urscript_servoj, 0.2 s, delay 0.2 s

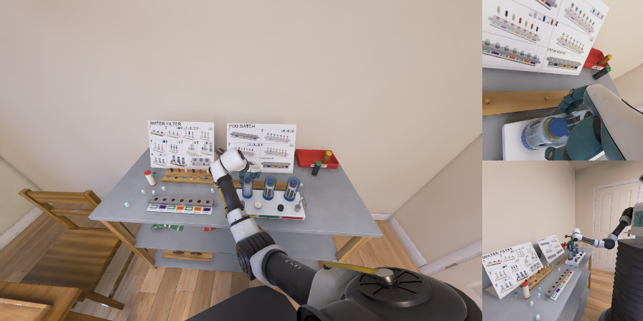R joints 33 -8 77 -40 -93 60, 554 -266 153, -1 1 -100, 41 -91 -1, 61, tips 15 9 125, 24 84 125, 6 85 126, -10 41 64, -22 39 58. Torso joints 461. Base. Head -22 40. Camera 70 -34 723, 71 -29 -64, -38 -93 0
servoj([0.5722, -0.1329, 1.3417, -0.7047, -1.6310, 1.0524])
rq_move(93)
set_thumb([0.015, 0.009, 0.125])
set_index([0.024, 0.084, 0.125])
set_middle([0.006, 0.085, 0.126])
set_ring([-0.010, 0.041, 0.064])
set_little([-0.022, 0.039, 0.058])
set_torso([0.461])
set_base([0.000, 0.000, 0.0000])
set_head([-0.3857, 0.6984])

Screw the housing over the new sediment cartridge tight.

servoj([0.4355, 0.0269, 1.6549, -0.1355, -1.4670, 0.2303])
set_ring([-0.010, 0.040, 0.065])
set_little([-0.021, 0.039, 0.059])
set_base([0.000, 0.000, -0.0002])
set_head([-0.3872, 0.6976])
